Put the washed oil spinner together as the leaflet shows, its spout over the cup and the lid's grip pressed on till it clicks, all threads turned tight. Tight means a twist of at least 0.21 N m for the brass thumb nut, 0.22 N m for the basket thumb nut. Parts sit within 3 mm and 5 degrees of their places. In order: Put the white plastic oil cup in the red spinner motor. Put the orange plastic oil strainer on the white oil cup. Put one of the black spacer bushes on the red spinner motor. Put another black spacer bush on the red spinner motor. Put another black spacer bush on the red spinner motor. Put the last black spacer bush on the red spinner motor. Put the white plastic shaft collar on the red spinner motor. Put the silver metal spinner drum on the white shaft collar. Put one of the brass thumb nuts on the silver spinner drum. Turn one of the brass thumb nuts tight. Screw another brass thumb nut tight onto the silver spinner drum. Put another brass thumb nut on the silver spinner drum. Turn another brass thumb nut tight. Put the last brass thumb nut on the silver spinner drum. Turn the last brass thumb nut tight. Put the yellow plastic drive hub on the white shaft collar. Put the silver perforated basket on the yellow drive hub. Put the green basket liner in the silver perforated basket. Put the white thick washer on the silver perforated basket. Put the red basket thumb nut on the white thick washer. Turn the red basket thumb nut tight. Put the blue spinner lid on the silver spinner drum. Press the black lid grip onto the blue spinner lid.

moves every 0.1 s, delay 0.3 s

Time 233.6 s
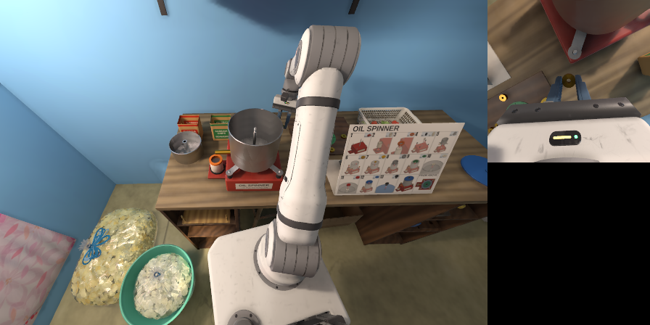C554 R536638400488596473408500540025e531537335

hold
hold
hold
hold
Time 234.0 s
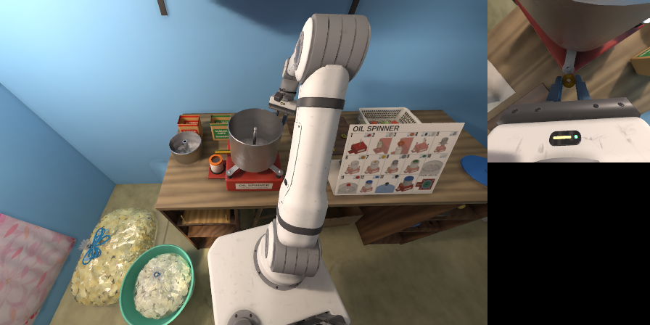C554 R531635395485595474413500549025e529533329

hold
R497501494
R494502489
R493502488
R495502491
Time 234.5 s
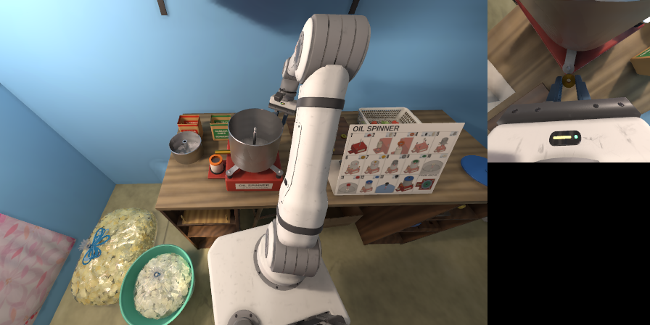C554 R531635395485595474413500549025e529533329

R497504495
R499505498
R500506500
R500506500
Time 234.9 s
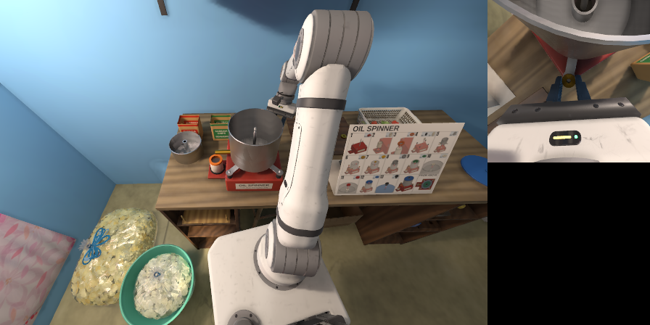C554 R529636391485595474413500549025e528531327

R500507500
R500507500
R500505500
hold
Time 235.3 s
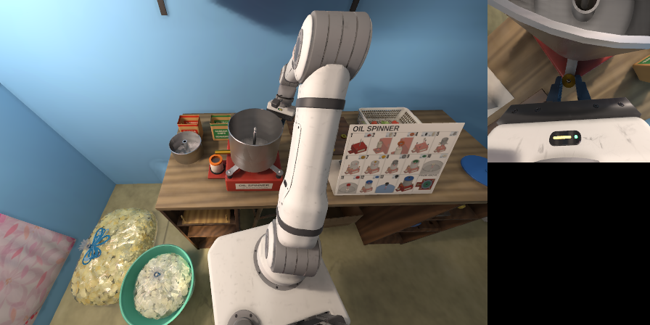C554 R529639390485595474413500549025e528532328

hold
R500504500500500500510
hold
hold
R500501500
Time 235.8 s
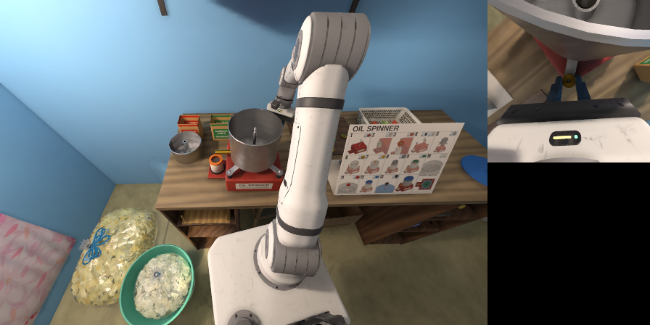C554 R528640390485595474413500549025e528532329

R503500503
R509500510500500500493
R508500513
R501500509
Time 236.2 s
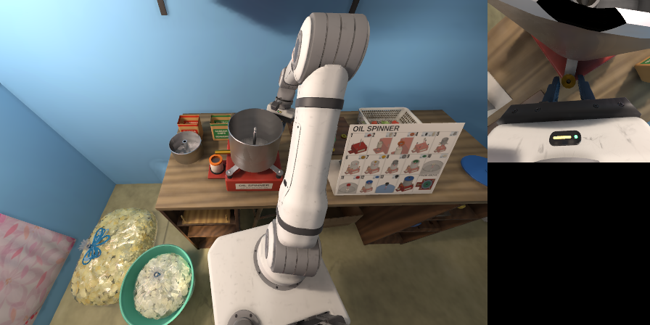C554 R528641390485595474413500549035e528533329

R491499496
R483500478
R485500472
R493499481
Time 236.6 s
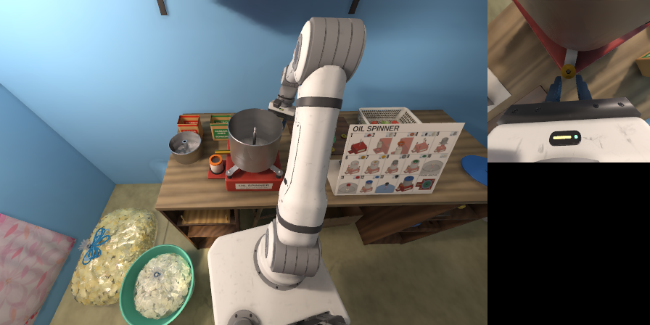C554 R531641394485595474413500549028e529535331

R506500502
R517500522
R515500527
R506500518
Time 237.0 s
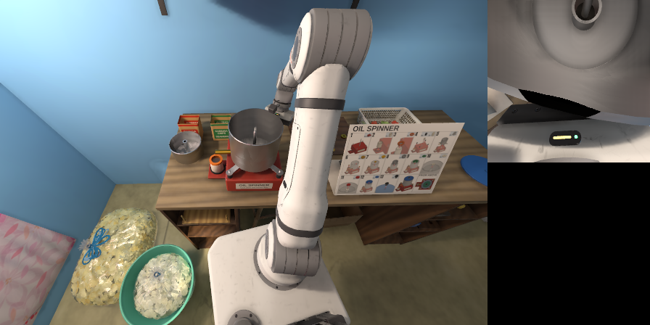C554 R526641386485596474413500549028e527531326

R493500498
R483499477
R485499472
R493499482
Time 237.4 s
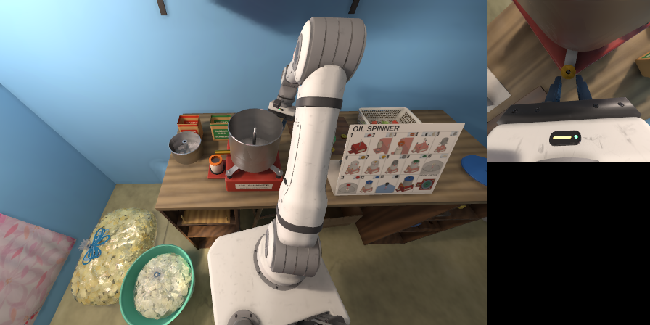C554 R530641394485595474413499549028e529535331

R507500502
R517500522
R515500527
R506500518
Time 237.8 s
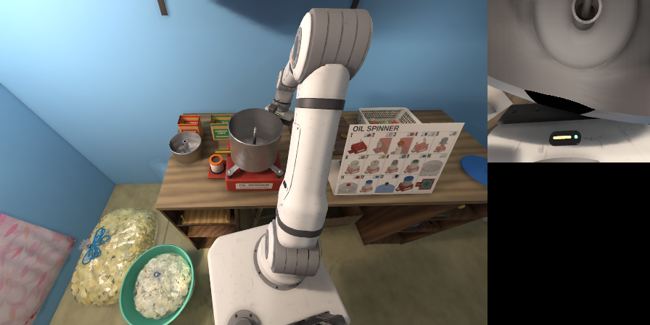C554 R526641386485596474413500549028e527531326

R493500498
R483500477
R485500472
R493499482
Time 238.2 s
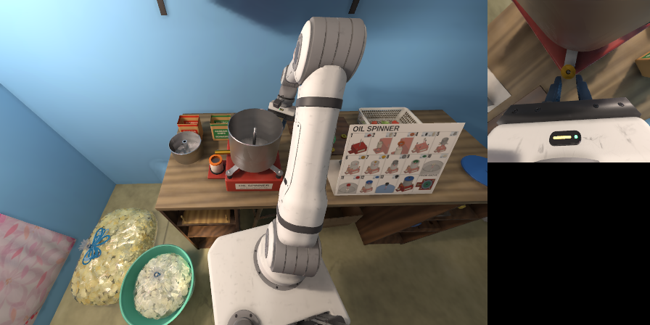C554 R530641394485595474413499549028e529535331

R507500502
R517500522
R515500528
R507500518
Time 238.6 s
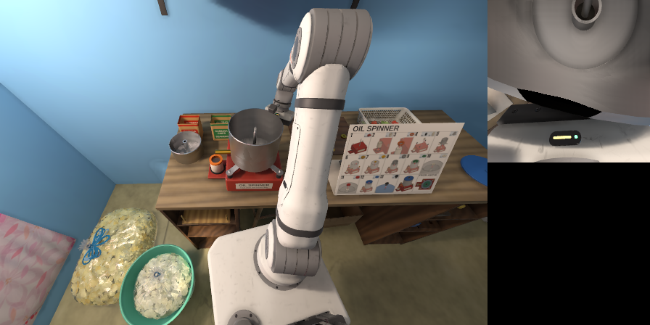C554 R526641386485596474413500549028e527531326

R493500498
R482499477
R484499472
R493499482
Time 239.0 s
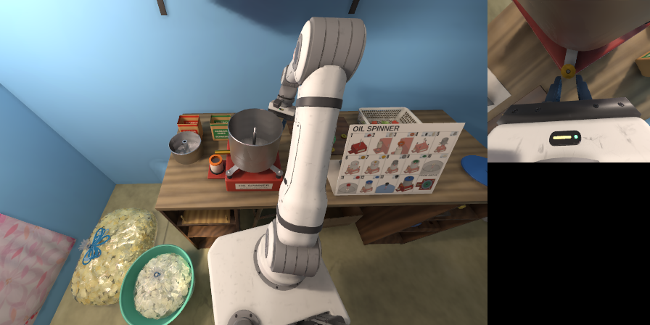C554 R530641394485595474413499549028e529535331

R507500502
R518500522
R515500527
R506500517
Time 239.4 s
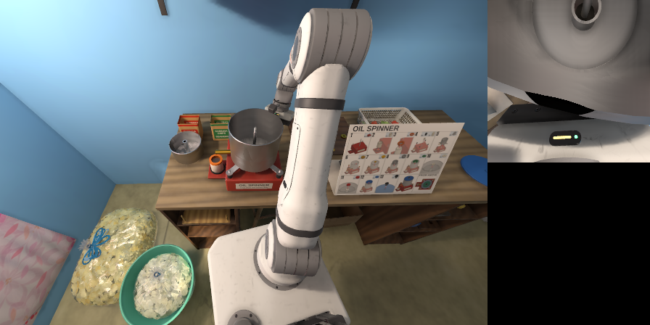C554 R526641386485596474413500549028e527531326

R493500498
R482500478
R485500472
R493499482
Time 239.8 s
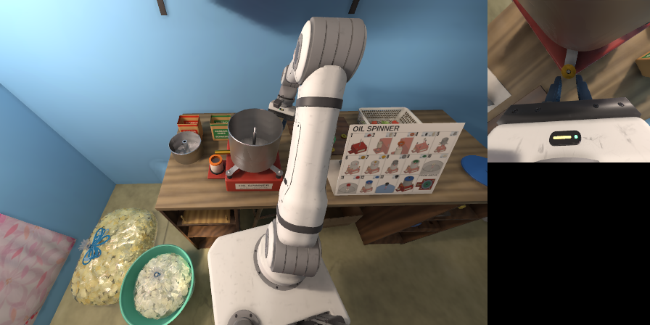C554 R530641394485595474413499549028e529535331

R506499502
R517500522
R515500527
R506500517
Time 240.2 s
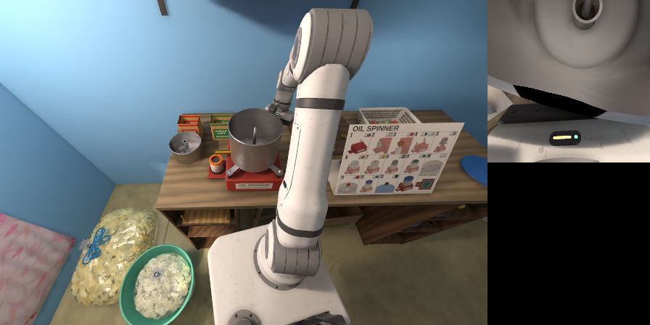C554 R526641386485596474413500549028e527531326

R493500498
R483500477
R485500472
R493499482
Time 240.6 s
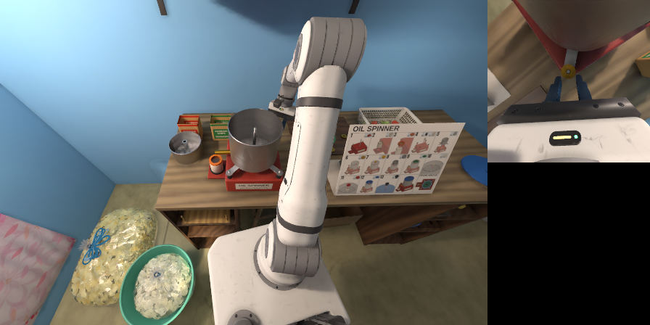C554 R530641394484595474413499549028e529535331

R507500502
R518500523
R515500528
R506500517
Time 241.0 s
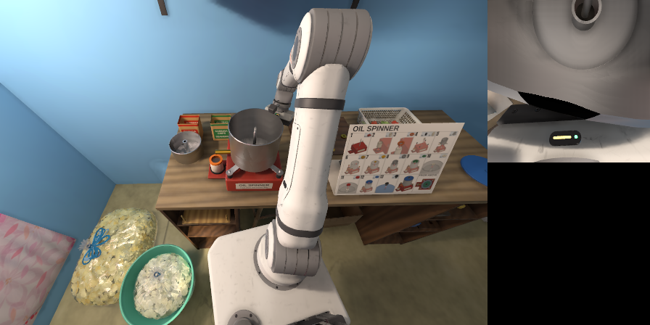C554 R526641386485595474413500549028e527531326

R492499497
R482499477
R485499472
R493499482
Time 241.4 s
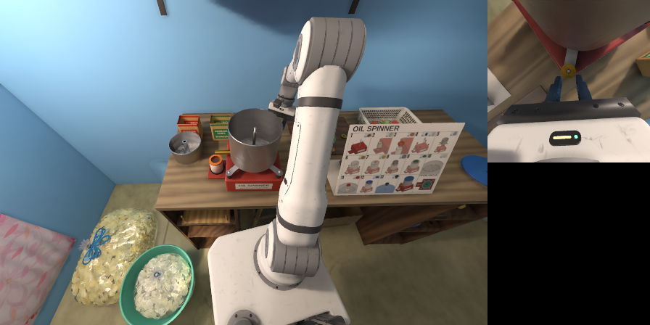C554 R530641394485595474413499549028e529535331

R507500502
R518500523
R515500528
R506500517
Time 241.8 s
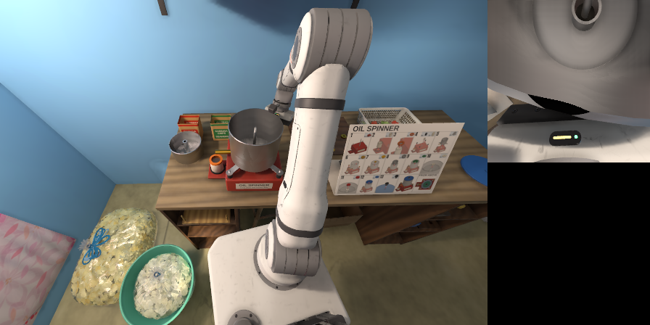C554 R526641386485596474413500549028e527531326

R493500497
R483500477
R485500472
R493499482
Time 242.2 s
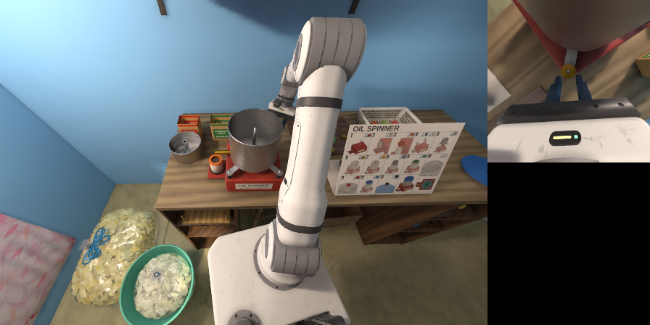C554 R530641394484595474413499549028e529535331

R506500502
R517500523
R515500528
R506500518
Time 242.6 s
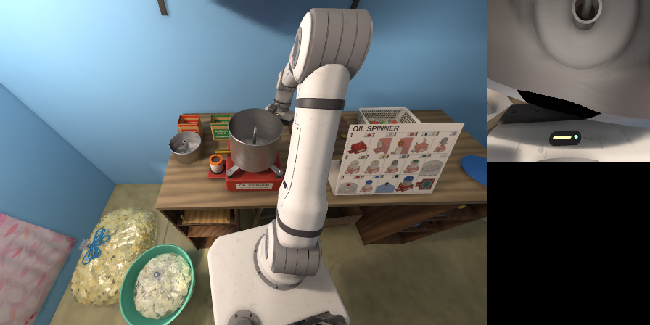C554 R526641386485596474413500549028e527531326

R494500498
R483499477
R484500472
R493499482
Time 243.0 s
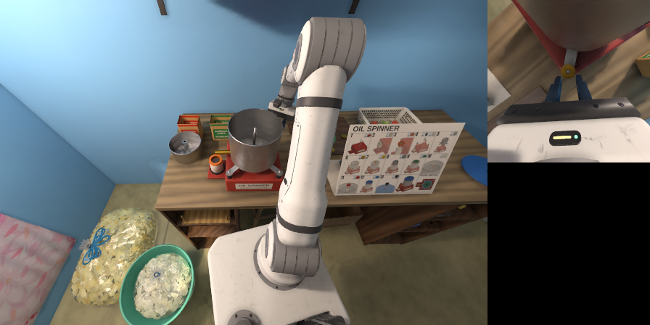C554 R530641394484595474413499549028e529535331

R502500498
R507500510
R505500512
R503500507
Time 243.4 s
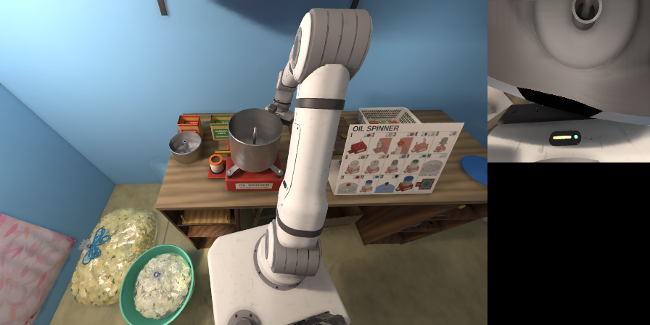C554 R526641386485595474413500549028e527531326

hold
hold
R499500500
hold
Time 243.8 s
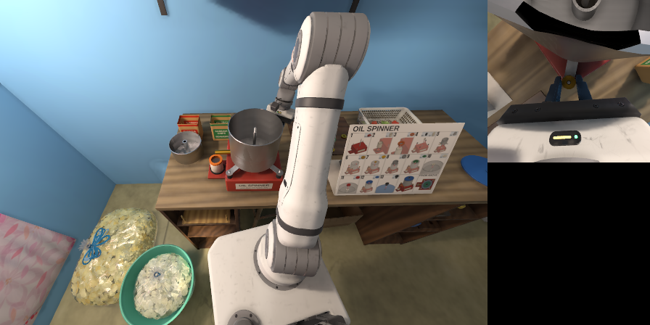C554 R528641389485595474413500549028e528533328

R501500501
R507499508
R512499514
R506500514
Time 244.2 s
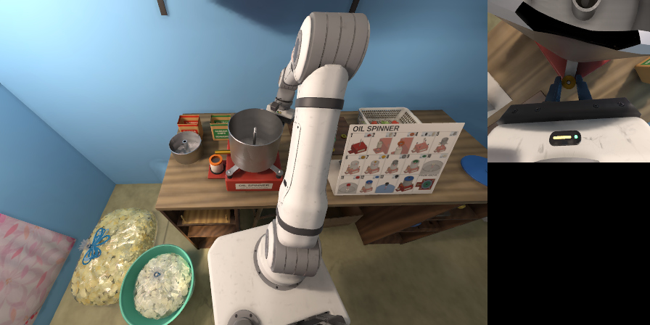C554 R528641389485595474413500549028e528533328

R498500506
R487500487
R483500472
R486500471
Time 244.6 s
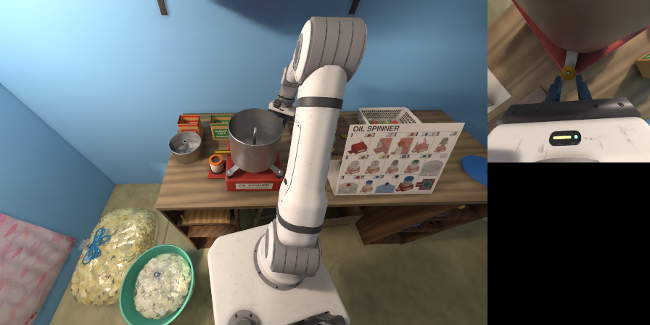C554 R531641394485595474413499549028e529535331

R498499488
R513501513
R518500528
R513500525
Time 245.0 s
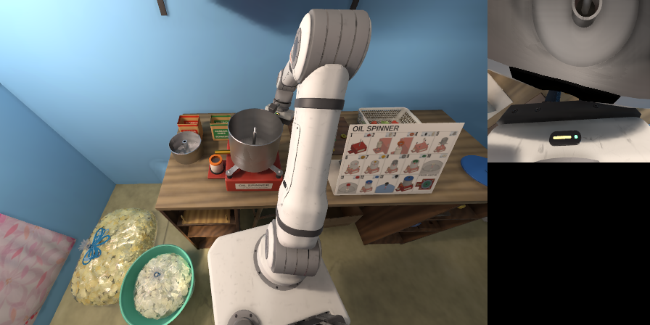C554 R526641387486596475413500549028e527531327

R501500511
R486499487
R482500472
R487500473
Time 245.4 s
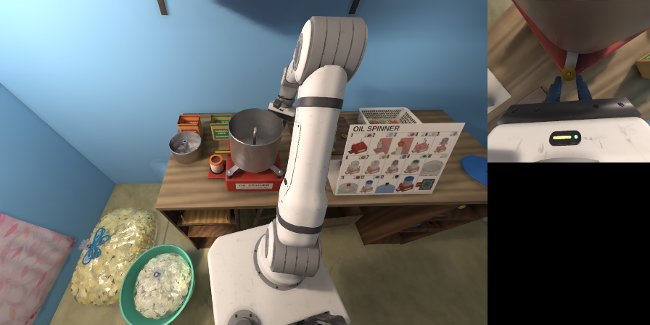C554 R531641393485595474413499549028e529535331

R498500488
R513500513
R518500528
R513500526
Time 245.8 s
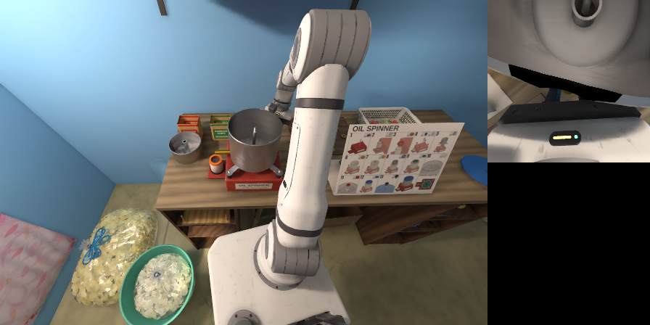C554 R526641387485596474413500549028e527531326

R501500511
R486499487
R482500472
R487500474
